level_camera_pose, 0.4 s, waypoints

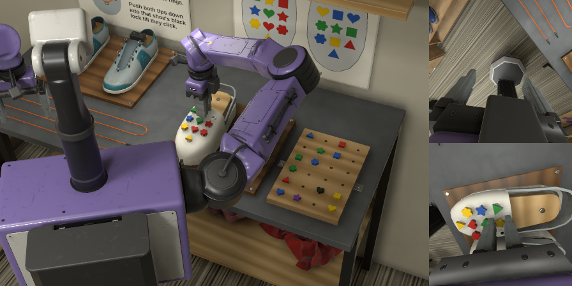R -78 1167 1325, 0 100 -1, 44 0 90, 19. L -498 1017 1160, 0 100 0, 99 0 15, 94. Base. Camera 1263, -3 70 71, 100 4 0
R480792581500600499544500590019 L375754540500600500599500515094 B500500500

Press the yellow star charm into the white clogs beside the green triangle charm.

R480791581500600500544500590034
